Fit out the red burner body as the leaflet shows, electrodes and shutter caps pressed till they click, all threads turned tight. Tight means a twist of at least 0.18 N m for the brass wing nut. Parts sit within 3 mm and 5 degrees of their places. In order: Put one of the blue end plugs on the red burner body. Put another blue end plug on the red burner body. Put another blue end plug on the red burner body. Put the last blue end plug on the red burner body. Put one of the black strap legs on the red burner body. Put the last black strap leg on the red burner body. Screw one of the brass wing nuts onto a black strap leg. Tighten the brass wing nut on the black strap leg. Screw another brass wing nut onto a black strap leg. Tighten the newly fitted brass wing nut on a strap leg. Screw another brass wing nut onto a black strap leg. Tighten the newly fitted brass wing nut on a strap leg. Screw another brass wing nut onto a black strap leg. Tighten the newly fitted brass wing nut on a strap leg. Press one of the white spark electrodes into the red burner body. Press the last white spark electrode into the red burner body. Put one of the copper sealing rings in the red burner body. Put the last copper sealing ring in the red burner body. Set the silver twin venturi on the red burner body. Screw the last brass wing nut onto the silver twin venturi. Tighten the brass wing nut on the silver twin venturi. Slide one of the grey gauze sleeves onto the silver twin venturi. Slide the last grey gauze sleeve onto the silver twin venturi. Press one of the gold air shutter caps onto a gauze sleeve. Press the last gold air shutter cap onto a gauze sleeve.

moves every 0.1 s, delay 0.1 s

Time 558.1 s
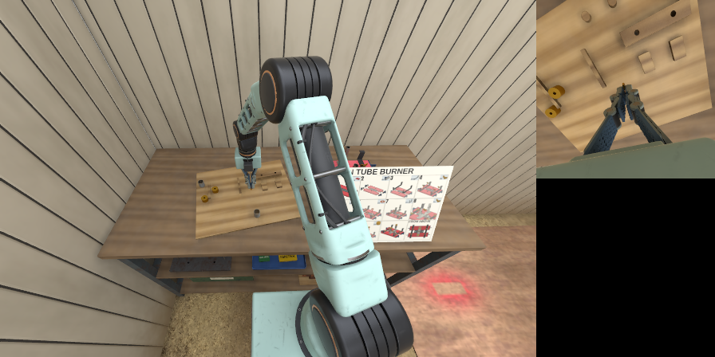C549 R486661382500600499599500517003e514533322 E498548

R552497512500473500500
R551498512500473499500
R551498513500473499500
R552497513500473500500e540503504
R551497512500473500500
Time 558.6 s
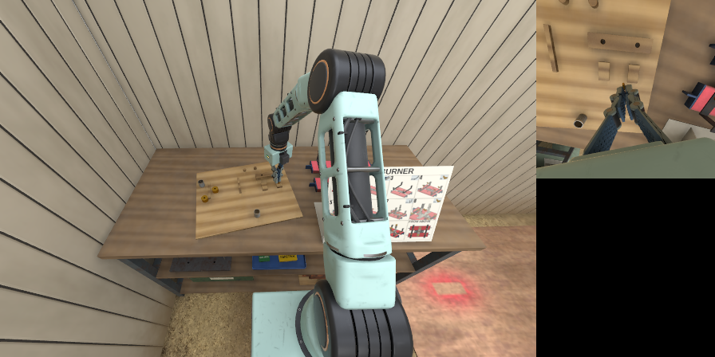C549 R515660389500600500577500563003e534533325 E498548

R552498513500473500500
R551498513500473500500
R551497512500473500500
R552497512500472500500
R551497513500473500500
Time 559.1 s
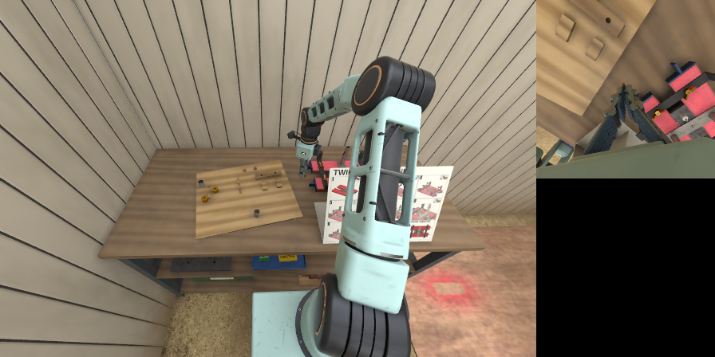C549 R543658396500600500535501594003e554538325 E498548

R552498513500473499500
R551498512500473499500
R552497513501472500500
R552497513501472500500
R551498513500473500500
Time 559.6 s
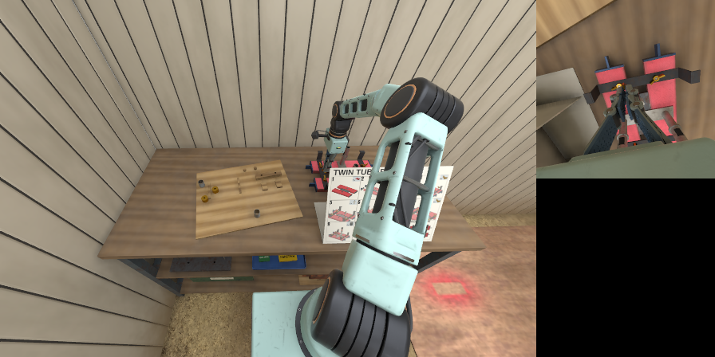C549 R569657403500600500489500599003e567545325 E498548

R546498512500475500500
R542498510501477499500
R530499507501484499500
R517499504500491499500
R508500502500496499500
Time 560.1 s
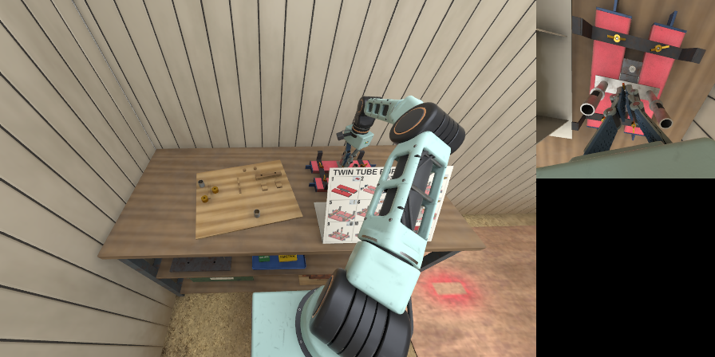C549 R591656408500600500450500587003e577558326 E498548

hold
hold
R500500500500500500500
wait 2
R500503501
R502508502500500501500
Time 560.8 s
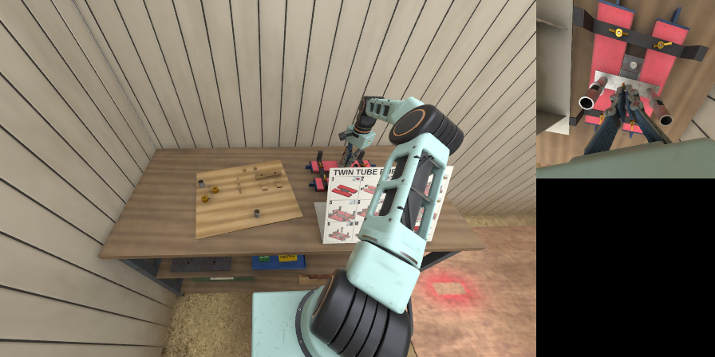C549 R592656408501600500449500586003e577558326 E498548

R504514503
R505517503
R503515502
R501511501
R500509500
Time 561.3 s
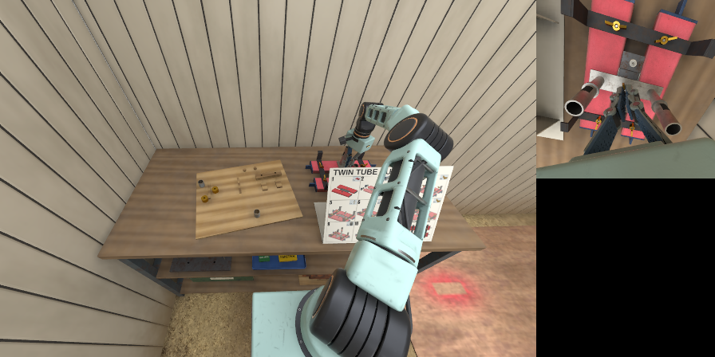C549 R593663409500600500449500586003e578564328 E498548

R500508500
R500505500
hold
hold
R500502501500516500500
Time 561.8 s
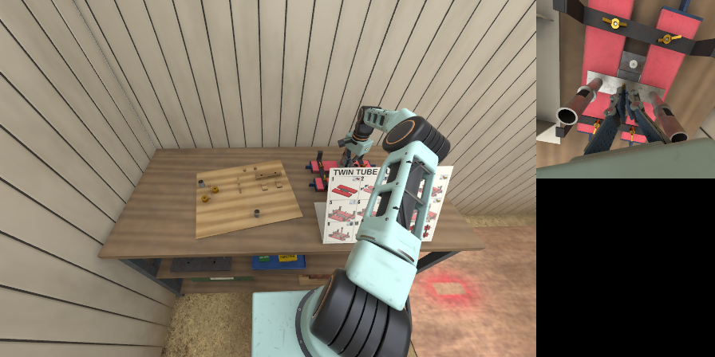C549 R593666409500600500449500586003e578565328 E498548

R501502501500533500500
R501502500500545500500
R501502500500552500500
R501502500500555500500
R501502500500554500500
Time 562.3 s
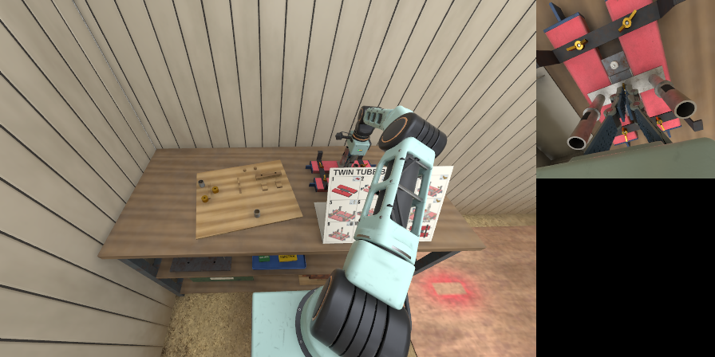C549 R593666410500600501520500598003e576564329 E498548

R501502500500554500500e494497502
R501502500500555500500
R501502500500555500500
R501502500500555500500
R501502500500556500500
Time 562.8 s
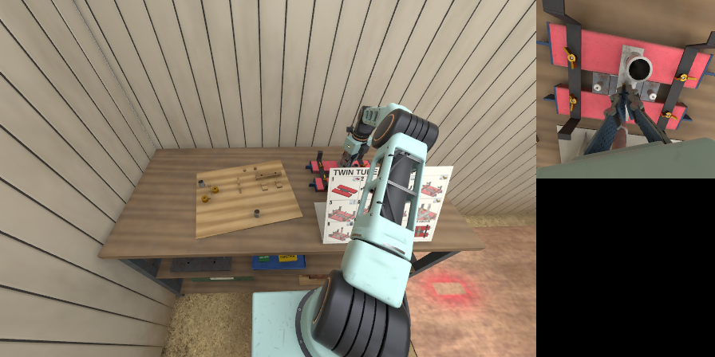C549 R594666410500600501594500534003e571562331 E498548

R501502499500555500500
R501502499500555499500
R500502499500555499500
R500502499500555500500
R500502499500555500500
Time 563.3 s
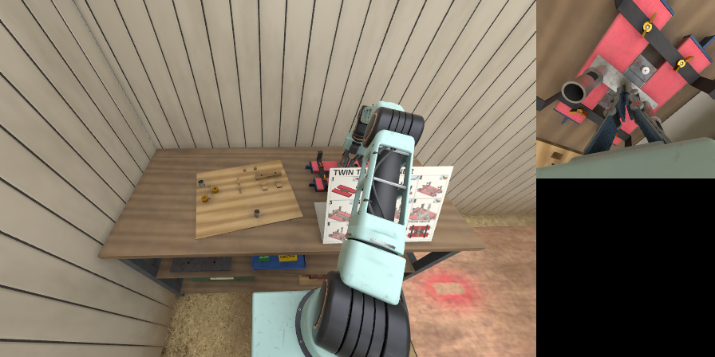C549 R594666409500600500571500429003e565561334 E498548

R500502499500556500500
R500502500500555500500
R500502500500554500500
R500502500500554500500e496503503
R500502500500555500500
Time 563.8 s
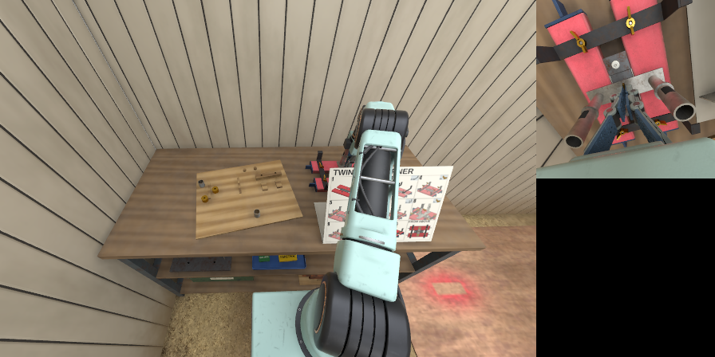C549 R594666409500600500475500403003e560562336 E498548

R500502500500555500500
R500502500500554500500
R500502500500554500500
R500502500500547500500
R500502500500539500500
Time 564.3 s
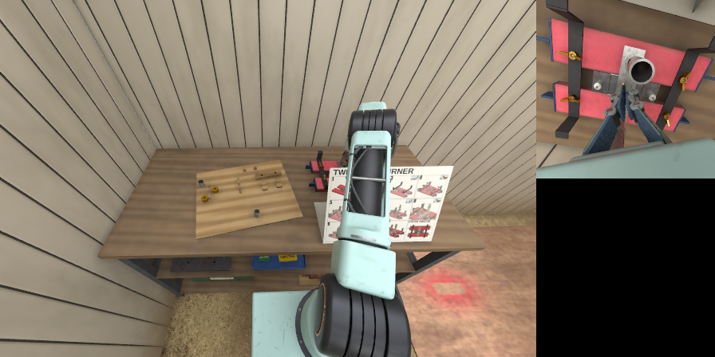C549 R594666409500600500408500460003e557563337 E498548

R500502500500523500500
hold
R500502500500502500500
hold
hold
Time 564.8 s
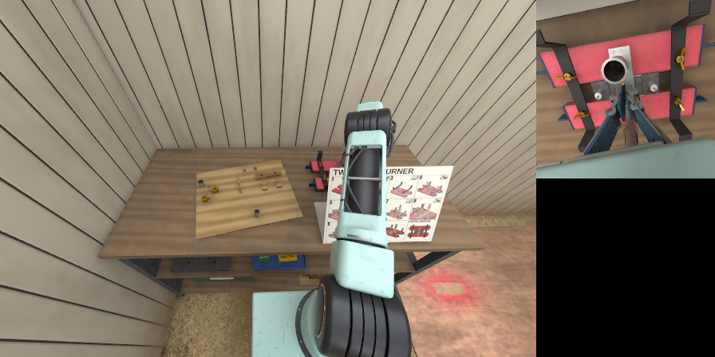C549 R594666409500600500401500488003e555563338 E498548

R500502500500500500537
hold
hold
hold
hold
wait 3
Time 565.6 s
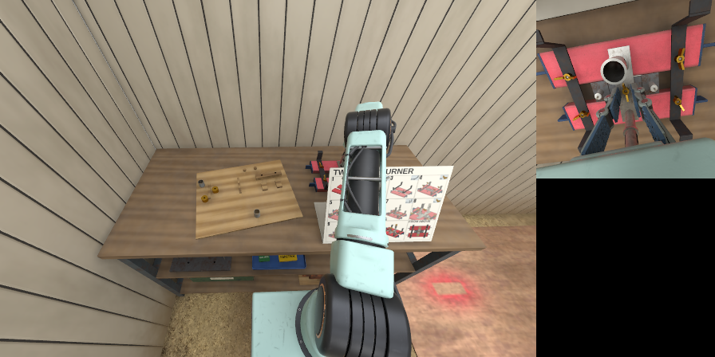C549 R593667409500600500401500488038e555564338 E498548

R501499500500497500500
R501499501500484500500
R500499500500469500500
R500499500500456500500
R500499500500449500500
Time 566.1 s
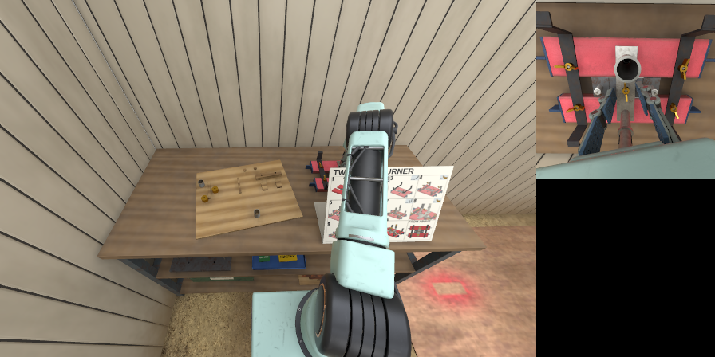C549 R594666409500600499410500456043e557563337 E498548

R500500500500447500500
R500500500500446500500
R500499500500446500500
R500499500500446500500
R500499500499446500500
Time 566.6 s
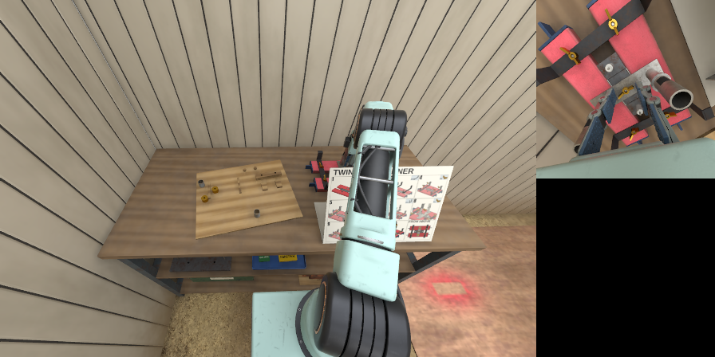C549 R594666409501600500491500400043e561561335 E498548

R500500500499446500500
R500500501500447501500
R500500500500447501500
R500500500500446500500
R500500500500445500500
